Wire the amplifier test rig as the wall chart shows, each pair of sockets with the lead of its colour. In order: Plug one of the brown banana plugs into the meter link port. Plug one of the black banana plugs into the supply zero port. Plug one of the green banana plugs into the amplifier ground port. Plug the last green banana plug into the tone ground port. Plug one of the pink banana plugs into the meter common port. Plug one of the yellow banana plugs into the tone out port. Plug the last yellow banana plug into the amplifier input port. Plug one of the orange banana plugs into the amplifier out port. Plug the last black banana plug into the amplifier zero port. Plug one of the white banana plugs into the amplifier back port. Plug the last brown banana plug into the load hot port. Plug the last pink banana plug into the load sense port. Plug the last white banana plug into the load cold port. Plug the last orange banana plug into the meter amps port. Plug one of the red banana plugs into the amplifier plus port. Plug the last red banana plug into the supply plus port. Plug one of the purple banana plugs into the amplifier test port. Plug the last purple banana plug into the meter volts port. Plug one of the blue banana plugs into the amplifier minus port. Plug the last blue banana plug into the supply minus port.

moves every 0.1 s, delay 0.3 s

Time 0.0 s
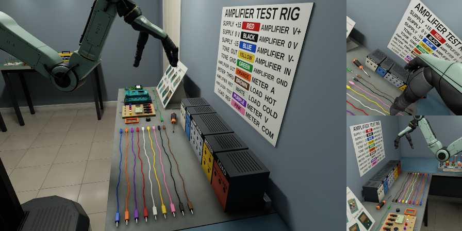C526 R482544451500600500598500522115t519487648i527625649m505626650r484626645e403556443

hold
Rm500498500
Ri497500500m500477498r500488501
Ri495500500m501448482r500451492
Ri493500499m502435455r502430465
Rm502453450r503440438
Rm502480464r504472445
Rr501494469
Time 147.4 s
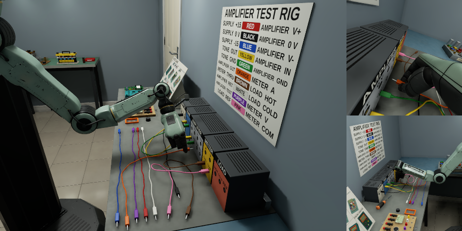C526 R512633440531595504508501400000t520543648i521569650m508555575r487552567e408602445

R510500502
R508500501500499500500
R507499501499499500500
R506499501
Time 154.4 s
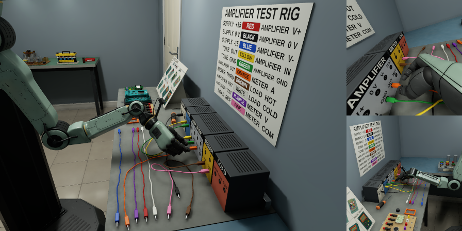C526 R514631439577560519516511402009t520536649i521576650m508552589r487549580e381617436

R496485484490487510500
R496486483490487510500
R497489483489487510500
R498492484489487509500
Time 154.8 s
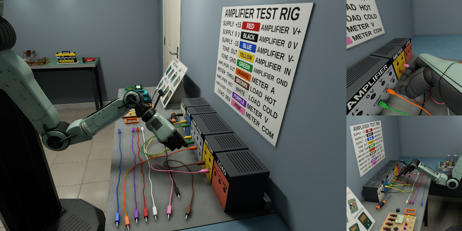C526 R510621433562574525533504406008t520537649i521575650m508553590r487548580e384616434

R498494484489488509500
R498494483489488509500
R498495483488488508500
R498497483488488508500
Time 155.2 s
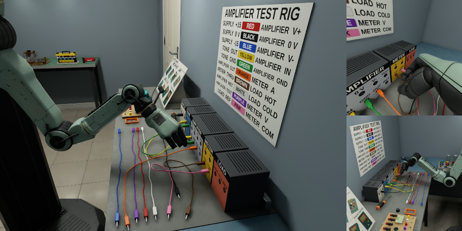C526 R508616426545586524552496414008t520537649i521575650m508553590r487548580e390614431

R499499483488488508500
R499500483488488508500
R499502484488487508500
R499502484487487507500
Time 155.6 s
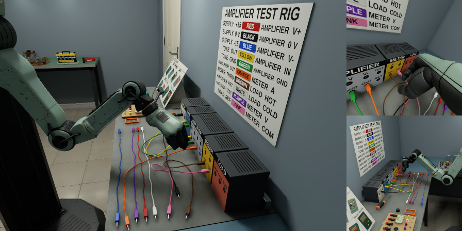C526 R506614418530594515568490427008t520537649i521575650m508553590r487548580e394612429

R499502484487488507500
R499504484487488507500
R499506485487488506500
R499507486487488505500
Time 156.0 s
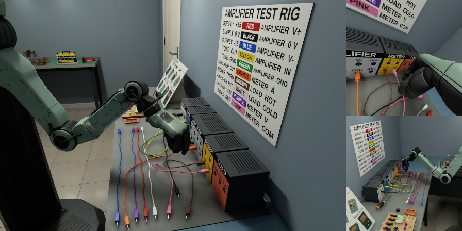C526 R505615409515599499583487446008t520537649i521575650m508553590r487548580e397610426

R499508487487488505500
R499509487487488505500
R499510487486488505500
R499511488486488504500
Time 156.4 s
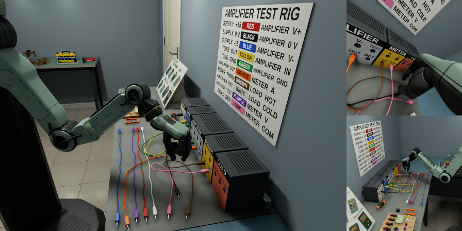C526 R504617401508598481593486465008t520537649i521575650m508553590r487548580e398610425

R498512490486488503500
R498514491486488502500
R498516493486488501500
R498517495487488500500
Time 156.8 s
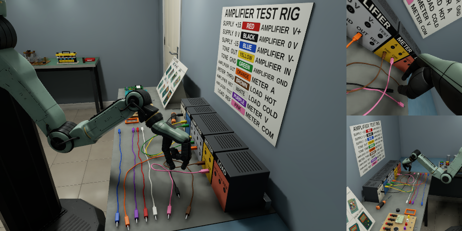C526 R504621395506592462598488486008t520537649i521575650m508553590r487548580e395611424

R499515497489490499500
R499511499492493499500
R499506500
R500502500499499499500
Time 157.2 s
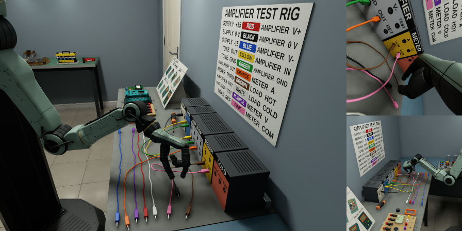C526 R504627391511584447599490504008t520537649i521575650m508553590r487548580e388614425

R500500500
hold
hold
hold
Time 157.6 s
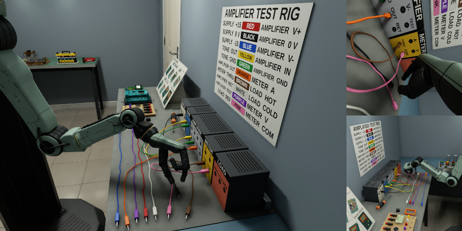C526 R504630390517578440598489514008t520537649i521575650m508553590r487548580e384616425

hold
R498500499502500496500
R495500498504500492500
R493501497505500488500
R492500496505500486500
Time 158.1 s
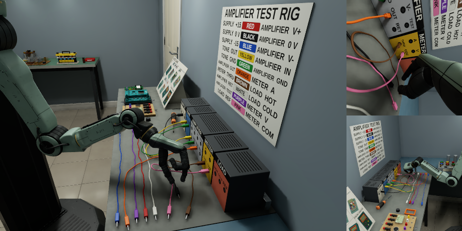C526 R504630390518578440598488514008t520537649i521575650m508553590r487548580e384616425

R491501496506500486500
R492501497506500486500
R494501498504500489500
R496501498502500493500
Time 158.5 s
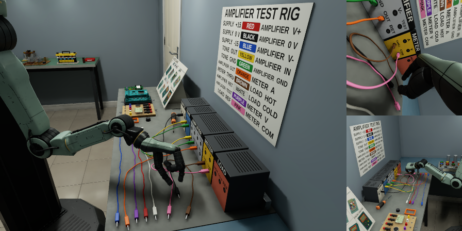C526 R501631389532578447594470513008t520537649i521575650m508553590r487548580e374618425

hold
hold
hold
hold
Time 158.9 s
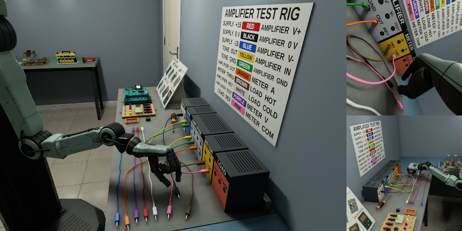C526 R499631389543576451589456511008t520537649i521575650m508553590r487548580e366620426

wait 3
R504502497498499505500
R508506494496498510500
R512508492494498514500
R513510491493497516500
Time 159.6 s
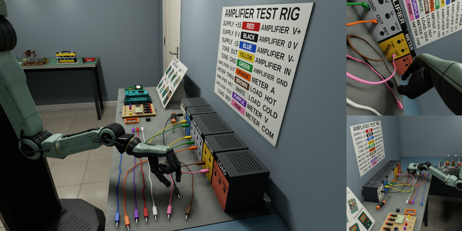C526 R499631389543576451589456511008t520537649i521575650m508553590r487548580e365620426

R512510492493497515500
R510512493494498513500
R506514497497499508500
R502514500499499504500
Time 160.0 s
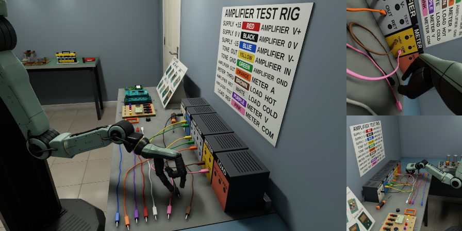C526 R503635385530578445595475517008t520537649i521575650m508553590r487548580e376618424

R498510504
R497504508
R496502511
R496502512
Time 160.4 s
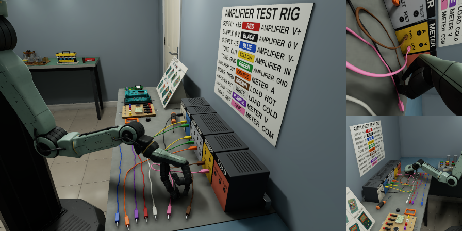C526 R506641383520578441597490520007t520538649i521575650m508553590r487548580e383616423

R497502512t504499501
R497502510
R497502506t505499501
R499502503t506499500
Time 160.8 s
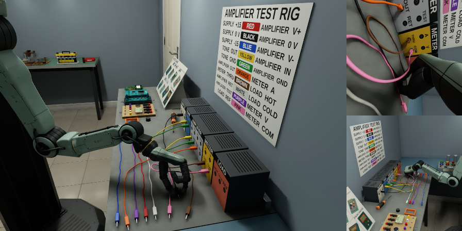C526 R505641387520578441597490521007t517538648i521575650m508553590r487548580e381617424

hold
Rt505502500i500499500
R499502501t503504500i500496500
hold
Rt503505500i500496500
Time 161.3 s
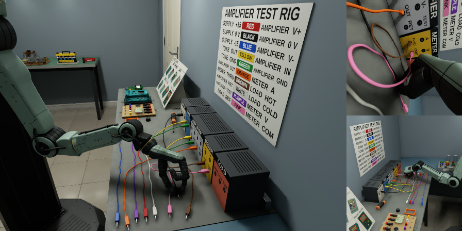C526 R504641390521578441597490521007t517538648i521575650m508553590r487548580e380617425

Rt503505500i501496500
Rt503505500i501496500
Rt503506500i501495500
Rt503505499i500496499
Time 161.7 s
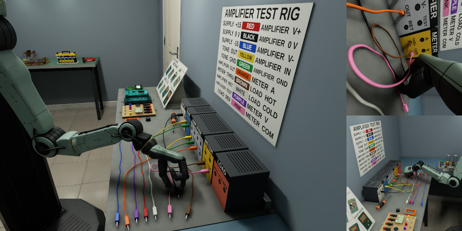C526 R503641390520578441597490521004t517540649i521572650m508553590r487548580e380617425

Rt504513496i502489496m500500497r500500497
Rt505521493i503481493m500499496r500500496
Rt505523493i504480493
Ri503480493m500500496r500500496
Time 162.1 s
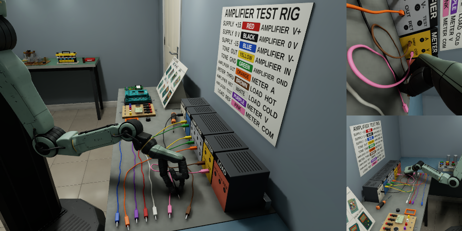C526 R503641390520578441597490521000t517541649i522569651m508553590r487548580e380617425

Rm500500496
Rm500500496r500500497
Ri503479492m500500496r500501497
R499500500
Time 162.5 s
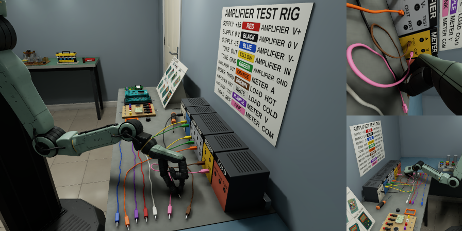C526 R504641390521578441597490520000t517544649i523568651m508552585r487548575e380617425

R497490500m500500496r500501497
R495479499t505519494i503482493r500501497
R489476498t505513496i502488496m500500497r500501497
R484481497t504511497i501490497m500501498r500501498
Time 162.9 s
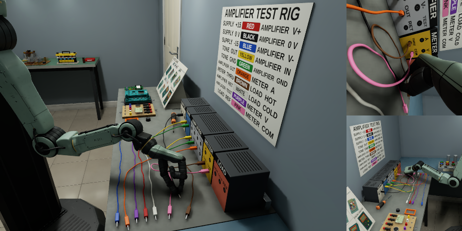C526 R504641390521578441597490521000t516544649i522568651m508552581r487549572e380617425

R489490498t504512496i501488496r500502499
R497497499t504514496i502486495m500502499
Rt504512497i502488496
Ri502489497
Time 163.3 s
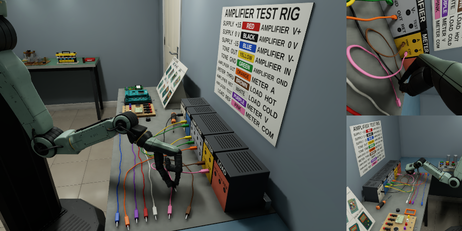C526 R499633389521578442597490521000t516543649i522568651m508553577r487550568e378618425

hold
hold
R488497504499495500500t503511497
R475495509499489500500
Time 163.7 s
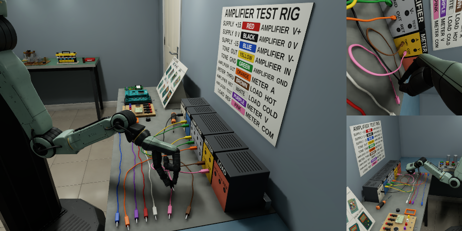C526 R498632389521578442597490520000t517543649i522568651m508554576r487552568e378618425

R465495512499485500500t503512496i501488495
R462493513498483501500t503514496i501486495
R464493515498482501500t503517495i502484494
R469493518499482500500t504519494i503483494
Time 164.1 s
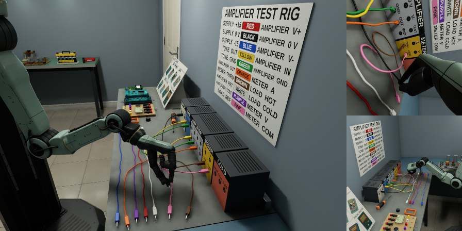C526 R493631391525578443595490528000t517543649i522569651m508554576r487552568e372619425

R474493520499482501500t504520493i503481493
R478492522498482501500t505522493i504479492
R483491525498482500500
R487491526499482500500
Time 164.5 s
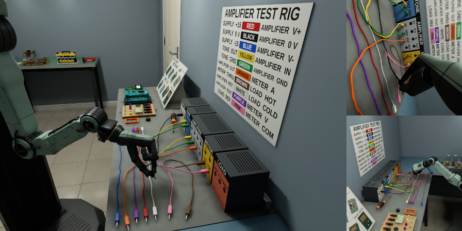C526 R480628397538577448586491550000t516543649i522568651m508555576r487552568e357621428

R491491528499482500500
R494491529499482500500
R498490530499482500500
R501490531498482500500
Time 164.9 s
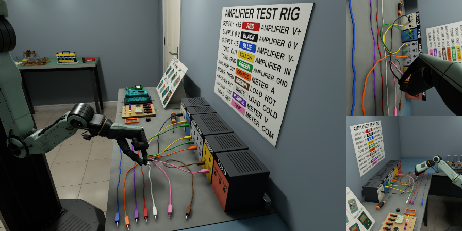C526 R471623409553575459567493574000t516544649i523568651m508555576r487552568e351621429

R505491530498482500500
R510492529499482500500
R516493528500482500500
R522494527499482500500
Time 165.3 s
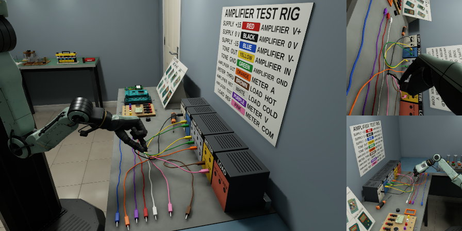C526 R470619423562573473545495589000t515545649i524568651m508555576r487552568e354621429

R529495524499483500500
R534497521500484499500
R537498518500486499500t508521493
R537499517500487499500
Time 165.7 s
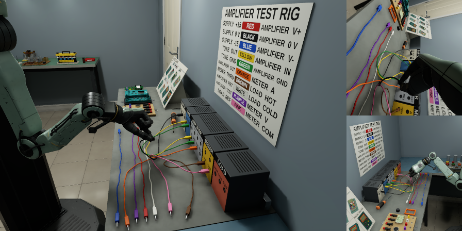C526 R477616436568572488519497598000t515545649i524568651m508555576r487552568e366620426

R535500515500489499500
R533503512499491499500
R528506509500494499500
R523509506500497499500
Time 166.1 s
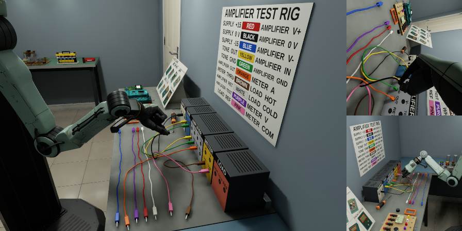C526 R493615445570572503497498600000t515545649i524568651m508555576r487552568e385616424

R519512504
R517512503500500500500
R510507502
hold
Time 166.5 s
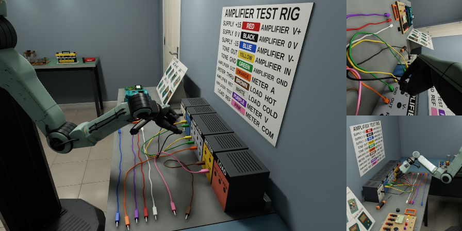C526 R504617450570571509488499599000t516545649i524568651m508555576r487552568e396611424

Rt508518494i501482493
Rt508512497i500488496r500500499
Rt507510497i500490496
Rt506511497
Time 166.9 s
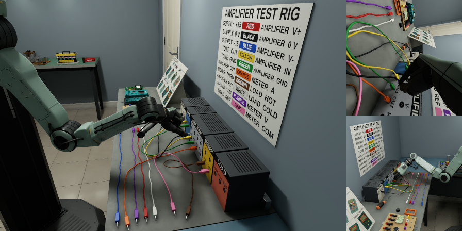C526 R510621451569571510487499599000t516545649i524568651m508555576r487552568e399609424

Ri501489497
Rt503512496
hold
hold
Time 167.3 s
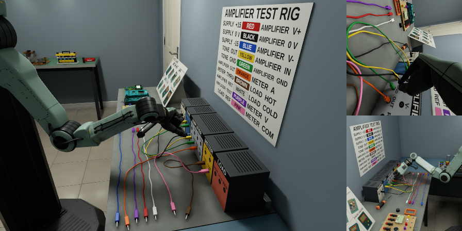C526 R510621451570571510487499599000t519543649i522568650m508555576r487552567e399610424

R506500500500496500500
R512499500499493500500
R513498501499494500500
R510499502t502512497i502489496
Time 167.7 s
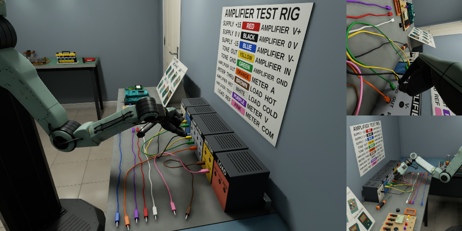C526 R510621451570571510487499599000t519543649i521569651m508555576r487552567e399610424

R507498502500500503500
R506497501499501505500
R504498501499501504500
Rt502513496i502488496r500500501
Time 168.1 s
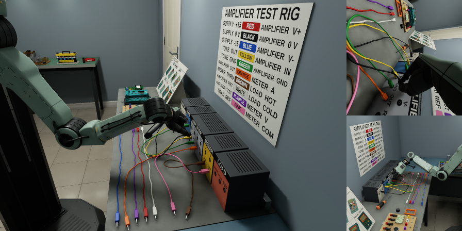C526 R515621452569571514480500598000t519543649i521569651m508555576r487552567e405606423

R501500500500500500500t501515495i502486495
Rt501517495i502484495
Rt502519494i503481493
R503500501500500501500t502521493i503479492
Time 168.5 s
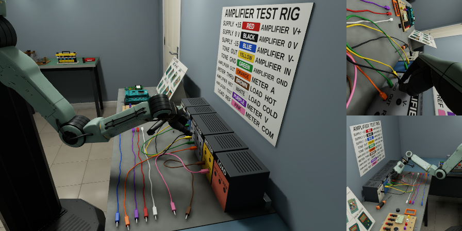C526 R516620452565575513481500598000t518543649i522568651m508555576r487552567e409604423

R504500502500500503500t503522492i504479491
R504499502499500503500
R504499501499500503500i504479492
R504500501
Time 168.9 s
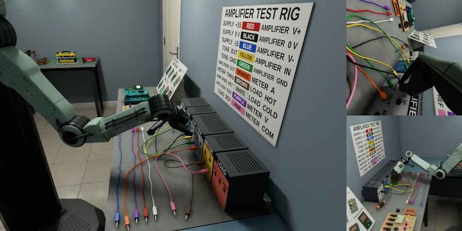C526 R516620452565575513480500598000t517543649i522568651m508555576r487552568e409603423

R504502501
R504502502
R504500503t501521493
R504500502
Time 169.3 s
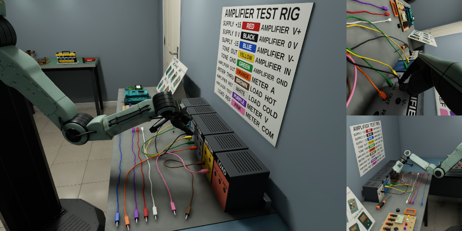C526 R518619452561578512481500598000t518544649i523568651m508555576r487552568e412601423

R504501501t500516495i501483494
R503501501500501499500t500506498i500494498
R502501501501501497500t501500500i500501500
R500501501501501496500t501500500
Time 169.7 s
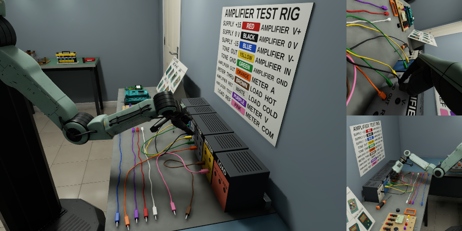C526 R518619453561578512481500598000t518544649i523568651m508555576r487552568e413601424

R499502500501501496500t500500499i500501500
R499502500500502496500t500500499i500501500
R498501499500502496500t500498500i500503500
R492502498501501496500t500495500i499506499m500499504r500498503
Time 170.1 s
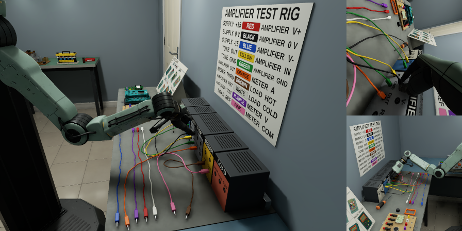C526 R518619453564576512482500598001t518542649i523570651m508555576r487552568e411602424

R486503497501501496500t501500500i499495499m499498514r500496512
R484504496501502497500
R486503496501502497500t501501500i499494500r500499508
R491503497500501496500t501500500i500495500
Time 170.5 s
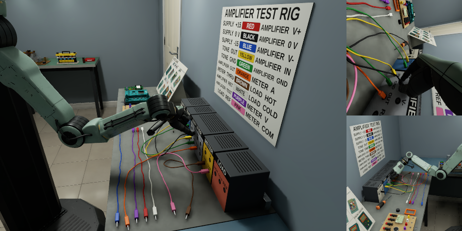C526 R517620452569572511484500599005t518540649i523573651m508554577r487552568e406605424

R496502499500501497500i501494500
Ri501493499
R499501500500500499500i501492498
Rt500504499i501494498
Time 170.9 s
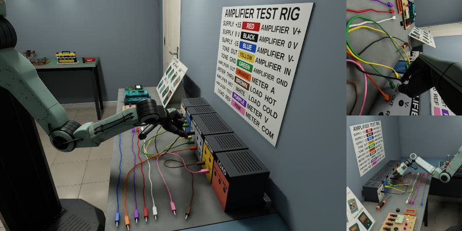C526 R512621451572569510487500599001t519540649i522568651m507552590r487548579e398610424

Rt501512497i502487496m501500497r500500497
Rt500503500i500499500m501500500r500500501
R500500499t500503501r500500501
R501500499t500505499i501493498m500500501r500500501
